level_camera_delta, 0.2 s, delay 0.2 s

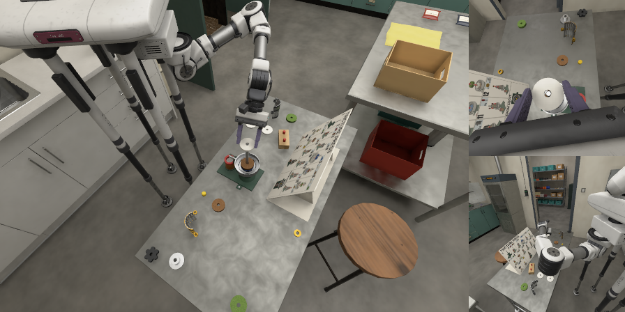R 17 665 490, -19 79 -59, -95 0 31, 57. Base. Camera 928, -4 84 54, 100 5 0

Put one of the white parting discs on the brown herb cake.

R501542500500500500492
